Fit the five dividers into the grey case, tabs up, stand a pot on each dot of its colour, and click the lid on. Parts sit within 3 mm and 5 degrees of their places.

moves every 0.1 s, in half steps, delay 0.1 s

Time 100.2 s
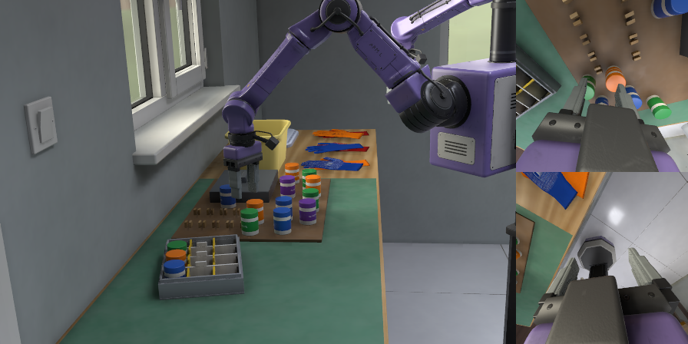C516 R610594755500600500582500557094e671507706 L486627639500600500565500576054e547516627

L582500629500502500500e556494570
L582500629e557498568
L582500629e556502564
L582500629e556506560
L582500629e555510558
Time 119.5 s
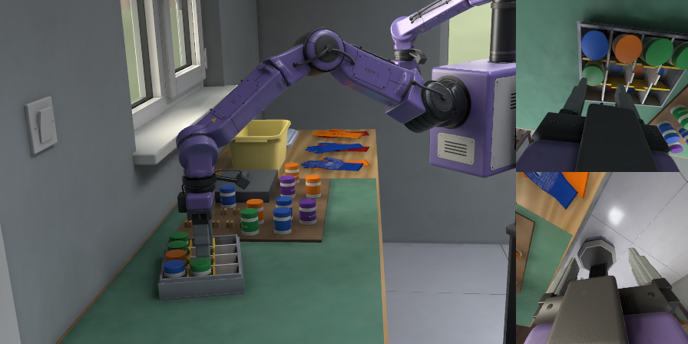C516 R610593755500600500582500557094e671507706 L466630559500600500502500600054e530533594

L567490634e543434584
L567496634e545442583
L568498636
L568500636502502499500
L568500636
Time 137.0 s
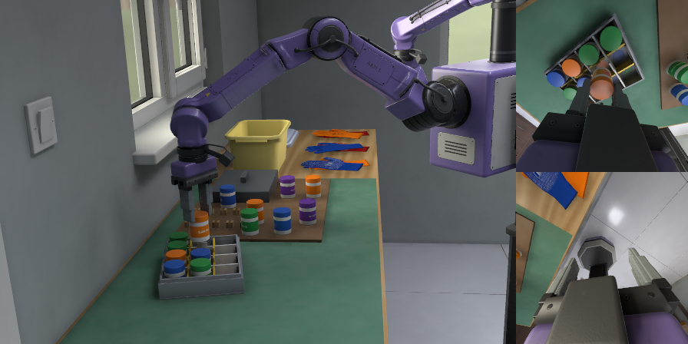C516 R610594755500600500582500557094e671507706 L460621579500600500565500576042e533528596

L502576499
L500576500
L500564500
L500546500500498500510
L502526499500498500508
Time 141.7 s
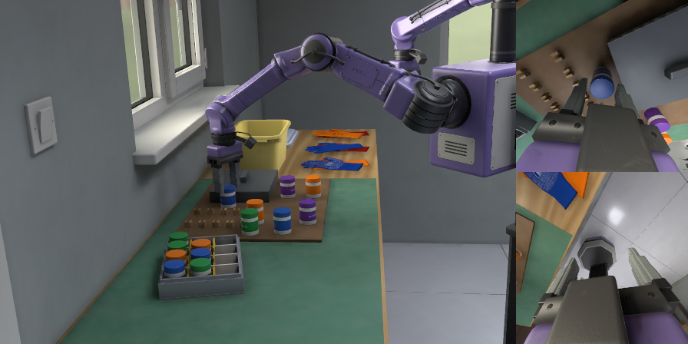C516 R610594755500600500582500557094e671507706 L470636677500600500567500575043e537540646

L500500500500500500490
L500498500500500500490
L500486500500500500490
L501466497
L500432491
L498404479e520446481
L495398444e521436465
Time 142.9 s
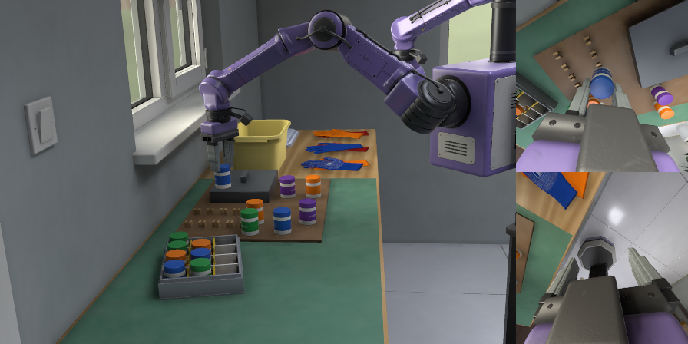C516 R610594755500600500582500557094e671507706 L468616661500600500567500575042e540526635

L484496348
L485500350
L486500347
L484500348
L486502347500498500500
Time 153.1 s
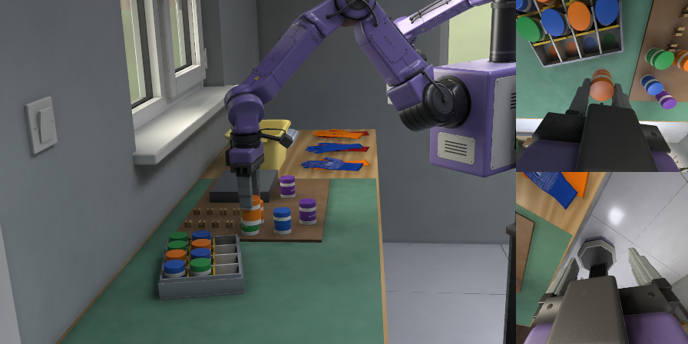C516 R610594755500600500582500557094e671507706 L488616584501600501529499596042e550510614

L444508352498486501500e436558433
L447514359498488501500
L458522387498490501500
L470526419
L484522452
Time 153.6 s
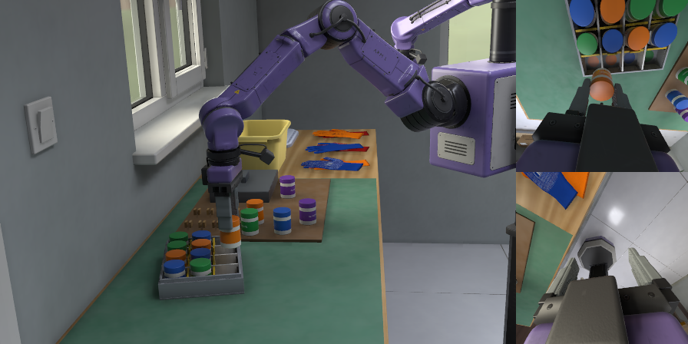C516 R610594755500600500582500557094e671507706 L478618558501600501521499598042e538521600

L491512478
L497504490498498501500
L498500496
hold
hold
hold
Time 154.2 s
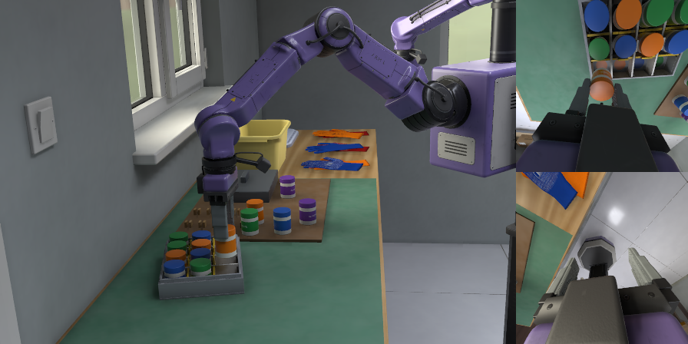C516 R610594755500600500582500557094e671507706 L476621553500600500519500598042e535525597

hold
L500510500
L500524500
L499552498
L499574498
L499582498501500502500
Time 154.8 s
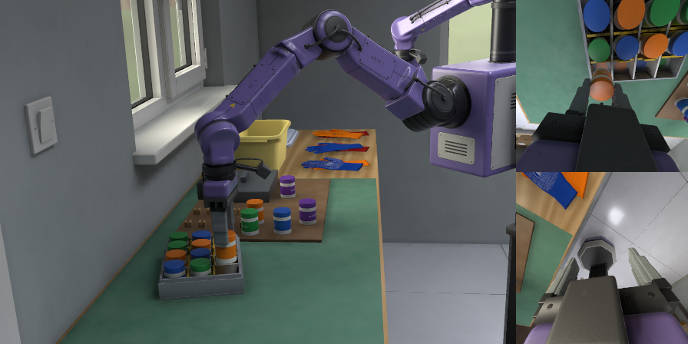C516 R610594755500600500582500557094e671507706 L476625553500600500519500598042e534526596

L501576497
L500558500
L502540499500500500510
L501522502500500500508
hold
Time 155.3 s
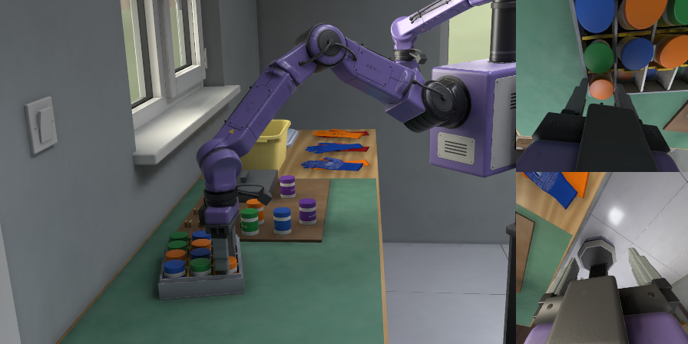C516 R610594755500600500582500557094e671507706 L476638553500600500519500598052e530533593

L500504500
L500498500
L502482499
L501462502
L503432516
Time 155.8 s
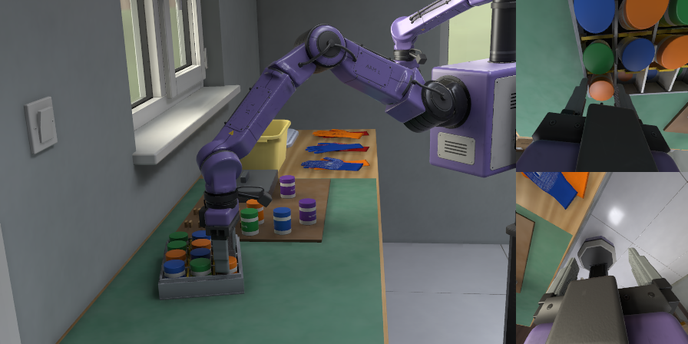C516 R610594755500600500582500557094e671507706 L476637553500600500519500598050e530533593

L506414539500500500504
L512420576
L518442611
L522466636e534450593
L524484651
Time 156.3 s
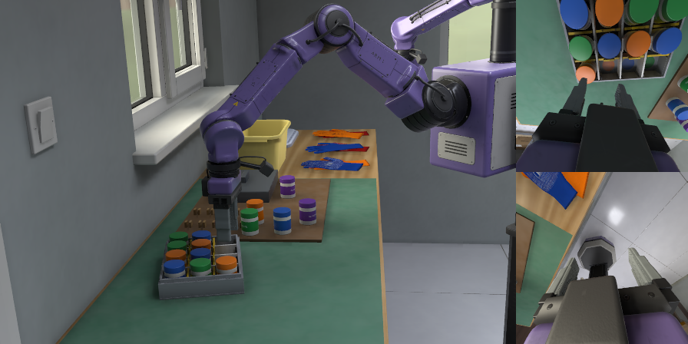C516 R610594755500600500582500557094e671507706 L477624565499600500519500598054e536523601

L524494655
L525500657
L525500657
L526500654500502500500
L524500655
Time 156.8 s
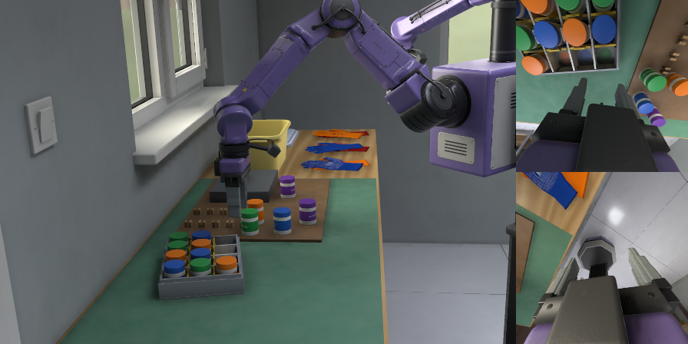C516 R610594755500600500582500557094e671507706 L482623594499600500519500598054e543517619

L527502656
L525502657e541502580
L526506654e540508578
L524514651501502497500
L524524642
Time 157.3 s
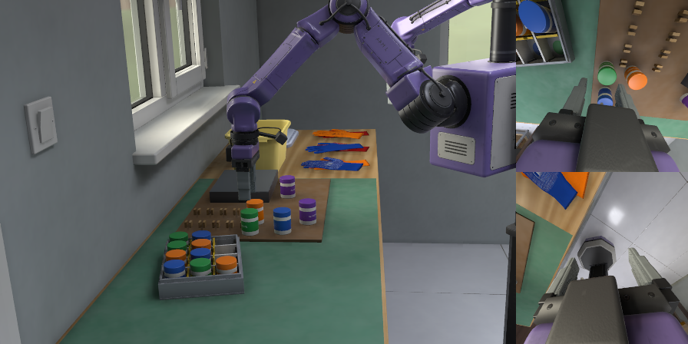C516 R610594755500600500582500557094e671507706 L487623624499600499520501598054e551515634

L518534611
L512536576
L507528541
L502516519
hold
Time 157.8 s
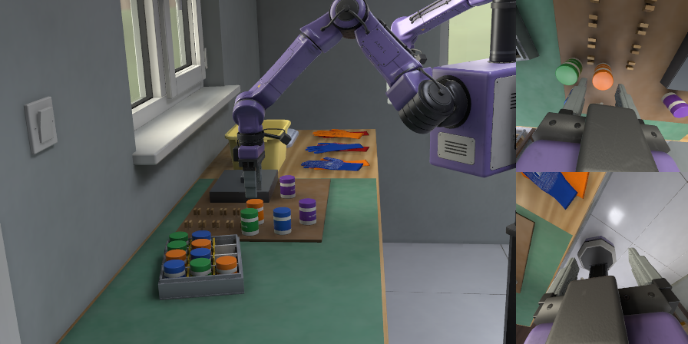C516 R610594755500600500582500557094e671507706 L490629642500600499520501598054e554519644

hold
hold
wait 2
L499508498
L499516498
L499526498
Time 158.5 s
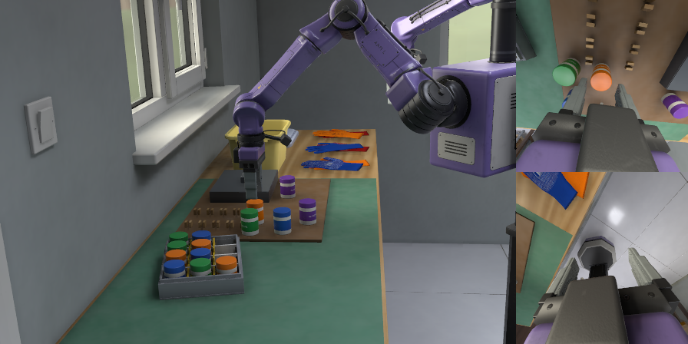C516 R610594755500600500582500557094e671507706 L490630642500600500520500598054e554520644

L499534498
L500532500
L502526499
L500516500
hold
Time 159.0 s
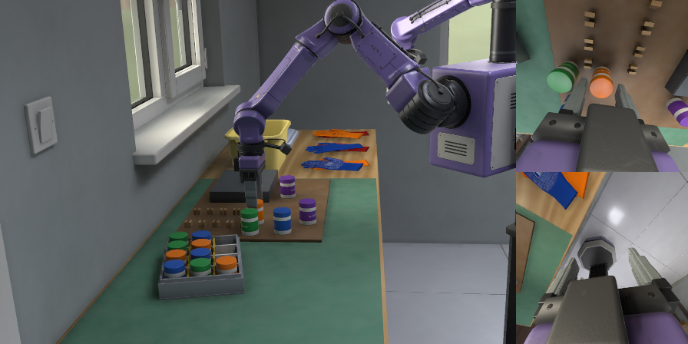C516 R610594755500600500582500557094e671507706 L490635642500600500520500598054e551522644

hold
L500500500501500502460
L500500500501500502460
L502500499500500500460
L502500499500500500490
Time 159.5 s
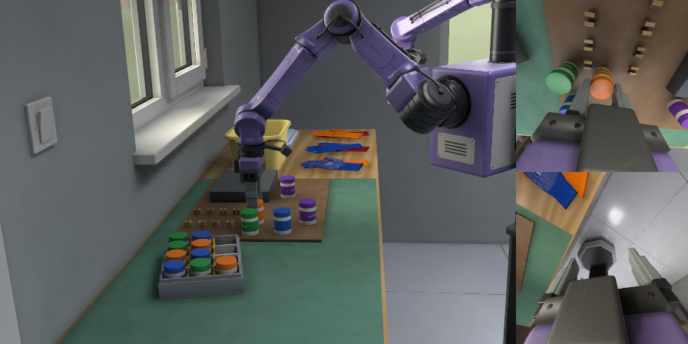C516 R610594755500600500582500557094e671507706 L490636642500600500520500598042e550522644

L500498500500500500490
L500484500500500500490
L500462500
L499426494500502500500e535468494
L498398483500504500500e544456485
L493396448500512500500e534454466
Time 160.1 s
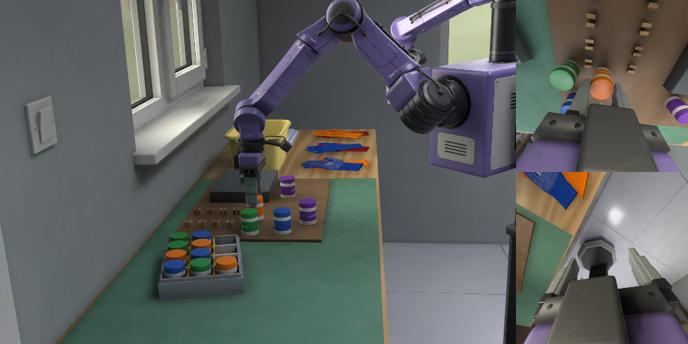C516 R610594755500600500582500557094e671507706 L490632642500600500521500598042e552520644

L484412408500518500500e514458447
L477442374499524498500
L471466354499526498500
L472484345499528498500
L471494343500530500500
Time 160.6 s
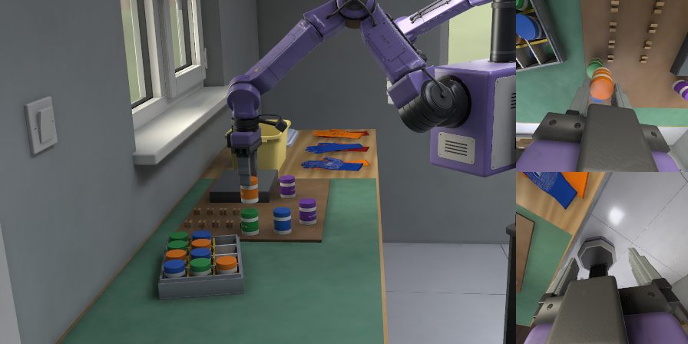C516 R610594755500600500582500557094e671507706 L487616625500600500532500595042e555513634

L472498342498530501500
L472500342498532501500
L472502342498532501500
L472504340498530501500e462522412
L471510343498528501500e456534428
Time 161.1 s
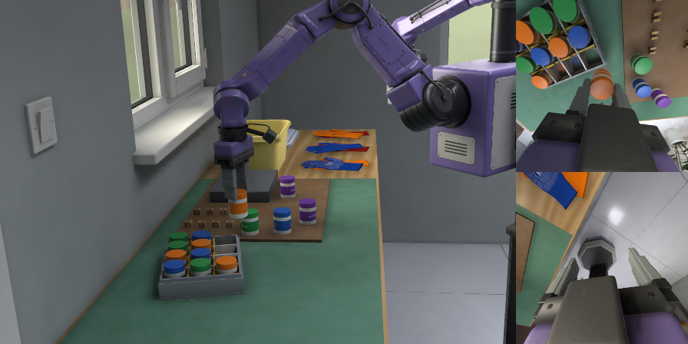C516 R610594755500600500582500557094e671507706 L481615595500600501551499586042e547513615

L472516351498526501500e457540434
L478522382498520501500e460540446
L485526414498514501500e469534464
L492520451e481522483
L496512478499504503500e488512494
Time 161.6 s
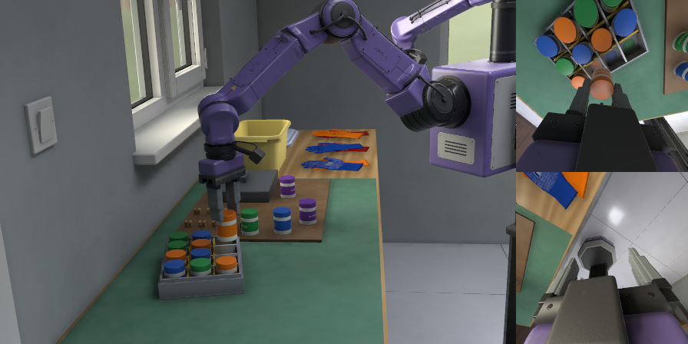C516 R610594755500600500582500557094e671507706 L476618569501600501564499577042e539519602

hold
hold
hold
hold
hold
L500510500
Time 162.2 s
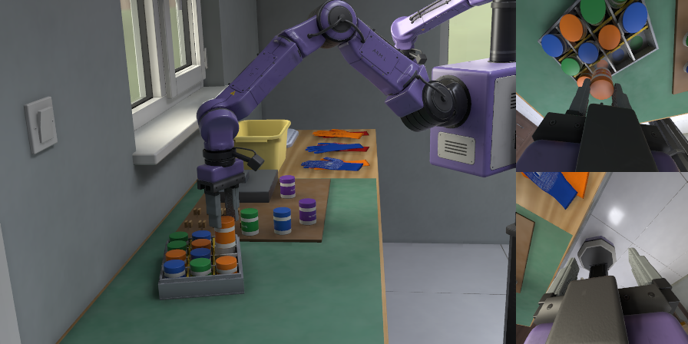C516 R610594755500600500582500557094e671507706 L475620566500600500565500576042e538521602

L498524501
L499552503499502498500
L499574503
L498582501
L500576500
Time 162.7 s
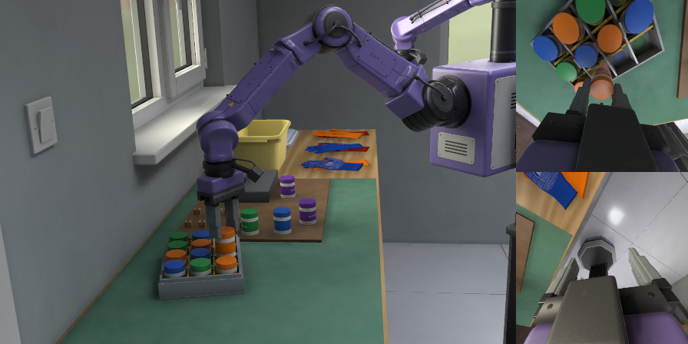C516 R610594755500600500582500557094e671507706 L475628567501600500566500575042e535524601

L502558499
L502540499501500502510
L500522500501500502508
hold
hold
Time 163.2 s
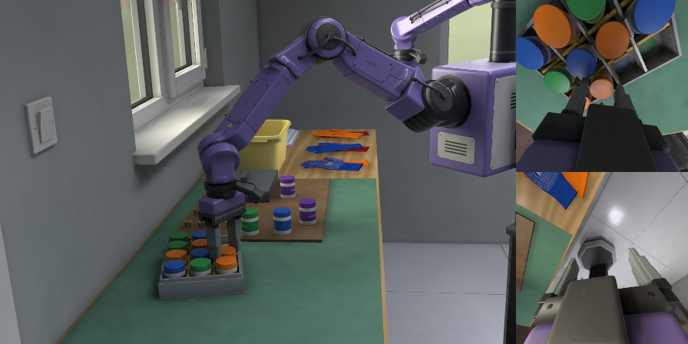C516 R610594755500600500582500557094e671507706 L475637566500600500566500575050e531529598

L500498500
L500486500
L504470505
L515454526500496500500
L530444552500492500504
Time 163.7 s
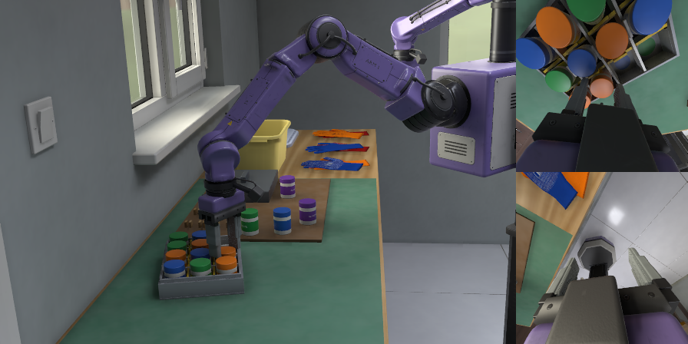C516 R610594755500600500582500557094e671507706 L475635567500600500566500575050e532528599

L547450584500488500500
L560464605500486500500
L568480618499486498500e551450587
L571490623499484498500e552458588
L572496625499484498500e553464587
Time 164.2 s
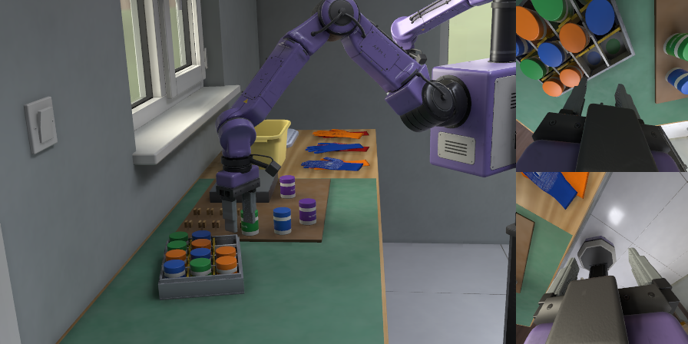C516 R610594755500600500582500557094e671507706 L484627584499600500560501580054e540518610

L572500625502484499500e557470581
L572502625502484499500e559474576
L572502625502484499500
L571504623502484499500
L567506616501486497500
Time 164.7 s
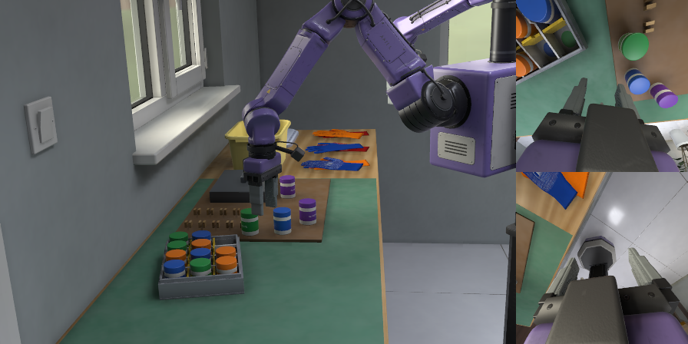C516 R610594755500600500582500557094e671507706 L498627608499600500551501586054e551512626

L554510594501488497500
L539512568
L524512540
hold
hold
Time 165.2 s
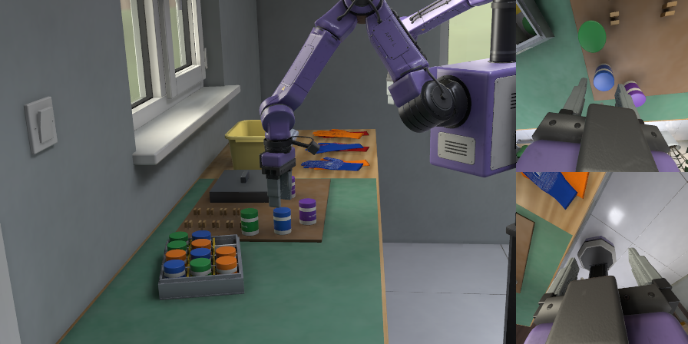C516 R610594755500600500582500557094e671507706 L507629623500600500545500589054e560510635

hold
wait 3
L500506500
L500514500
L502526499
L500532500
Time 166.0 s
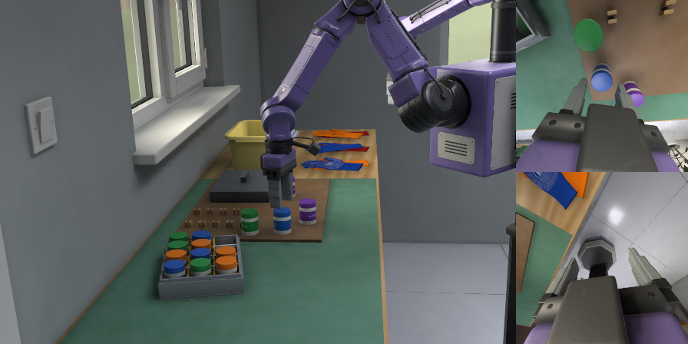C516 R610594755500600500582500557094e671507706 L507630623500600500545500589054e559510635

L503532501
L501526502
hold
L500508500
hold
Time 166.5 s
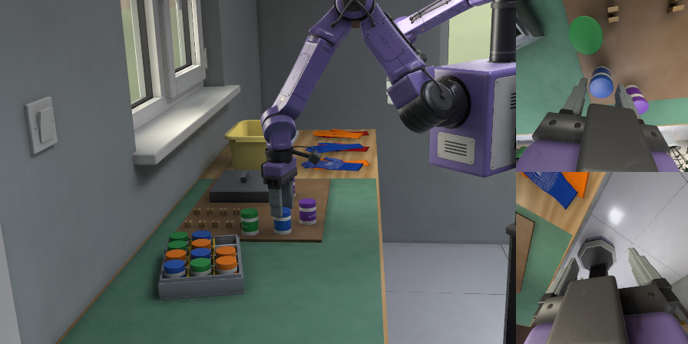C516 R610594755500600500582500557094e671507706 L507636623500600500545500589054e555513635

L500500500501498502460
L500500500500498500460
L500500500500500500460
L500500500500500500490
L500498500500500500490
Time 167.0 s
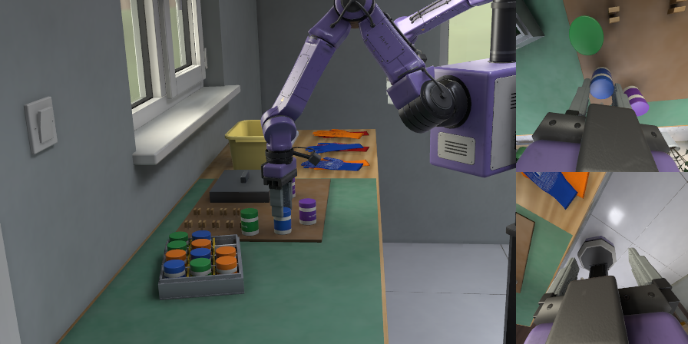C516 R610594755500600500582500557094e671507706 L507636623500600500545500589042e555513635

L502488499500500500490
L500470500e524490508
L498440496500502500500e545478509
L492414488500504500500
L477404467500508500500
L458410440500512500500
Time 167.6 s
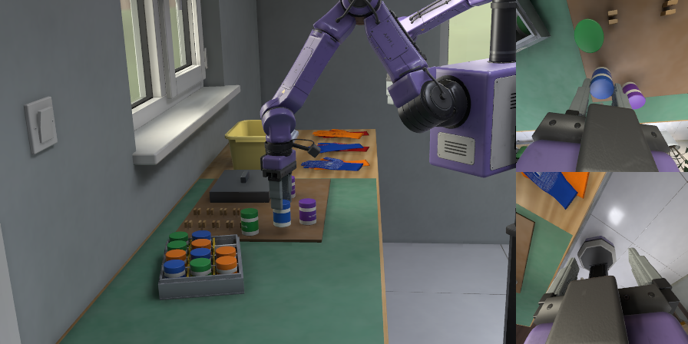C516 R610594755500600500582500557094e671507706 L507629623500600500545500589042e560510635

L439430416500514500500
L425452401498516501500
L418474391498518501500
L416486387498518501500e432522437
L416494387498518501500e428530435
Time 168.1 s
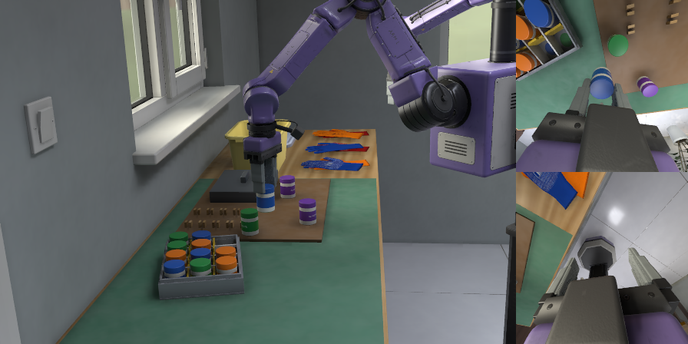C516 R610594755500600500582500557094e671507706 L496616608500600501553499585042e558508626

L418502386498518501500e427536433
L419510388498516501500e428542430
L423516395498514501500e434546432
L438522419499512503500e446542444
L458524445
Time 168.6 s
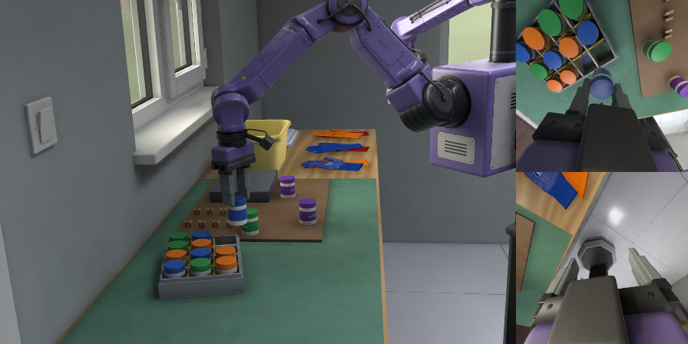C516 R610594755500600500582500557094e671507706 L480616587501600500563499578042e544514613

L479520470
L491510486
hold
hold
hold
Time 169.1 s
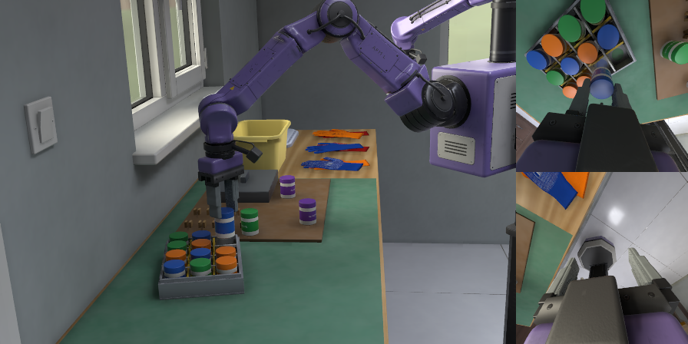C516 R610594755500600500582500557094e671507706 L474619580500600500565500576042e539519608

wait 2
L500510500
L500524500
L500552500
L498574501501502497500
L498582501
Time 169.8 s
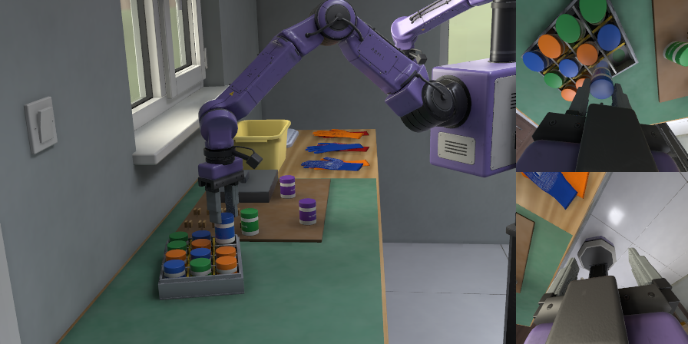C516 R610594755500600500582500557094e671507706 L474624580500600500565500576042e538520607

L498576501
L500558500
L502540499501500502510
L503524501501500502508
hold
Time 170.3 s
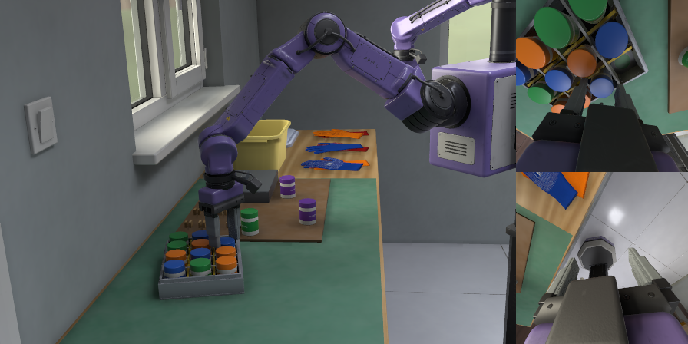C516 R610594755500600500582500557094e671507706 L474636580501600500566499575052e532527605

L500504500
L500498500
L500484500
L503468505500498500504
L509450531500494500500
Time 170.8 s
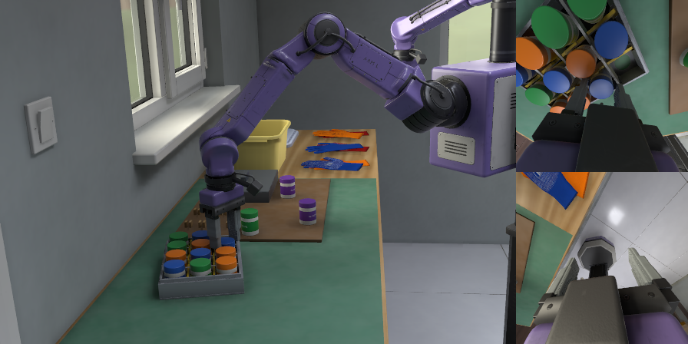C516 R610594755500600500582500557094e671507706 L474637580500600501566499575051e532527605

L518442565500488500500
L528452600500484500500e541456576
L535466623500480500500
L539484636499476498500
L542494642499476498500
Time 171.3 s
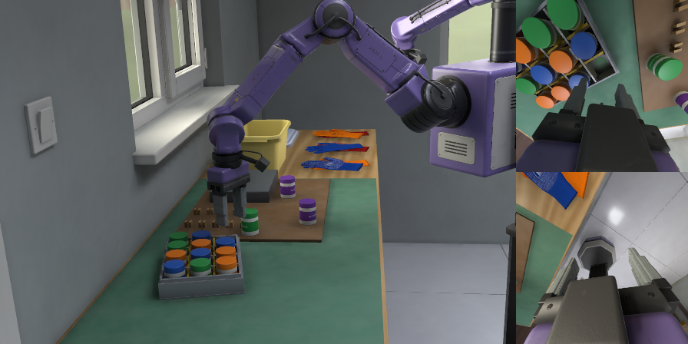C516 R610594755500600500582500557094e671507706 L478628595500600501559500581054e539520614

L542502642499476498500
L540506634500478500500
L533510609500484500500
L525512579500488500500
L516512546
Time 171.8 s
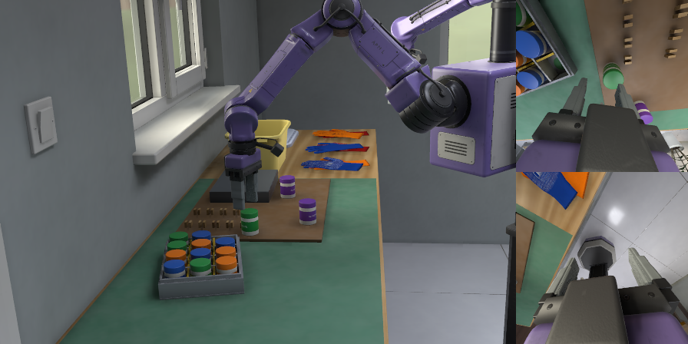C516 R610594755500600500582500557094e671507706 L486628620500600499547501589054e547517631

hold
hold
hold
hold
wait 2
L500508500
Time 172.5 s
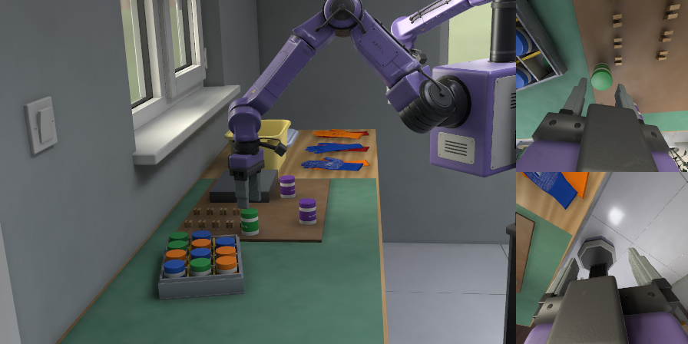C516 R610594755500600500582500557094e671507706 L487629624500600500545500589054e548517634

L500518500
L498534501
L498544501
L498542501
L500534500
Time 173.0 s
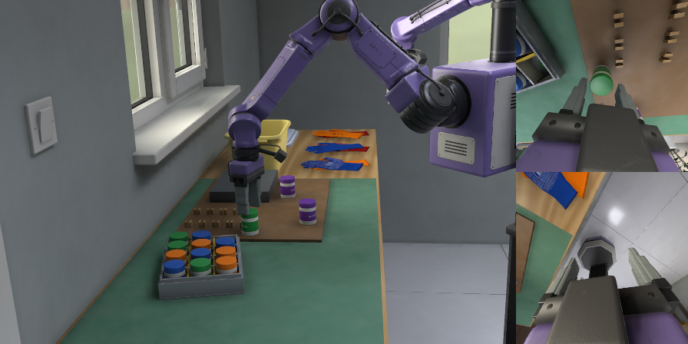C516 R610594755500600500582500557094e671507706 L487634624500600500545500589054e546519634

L500520500
hold
hold
L500500500502500499460
L500500500502500499460
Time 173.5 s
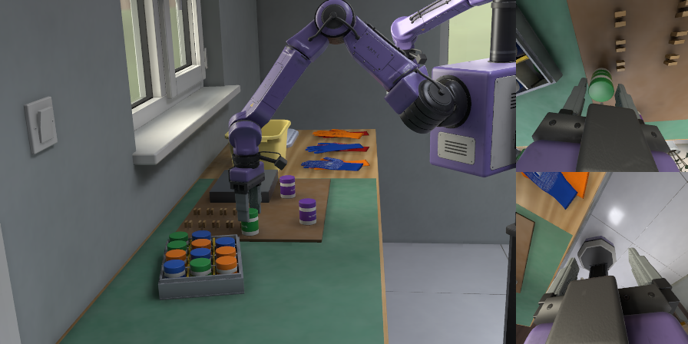C516 R610594755500600500582500557094e671507706 L487638624500600500545500589053e543521634

L500500500502500499460
L500500500500500500490
L500498500500500500490
L500486500498500501490e511496508
L500468500e520486508
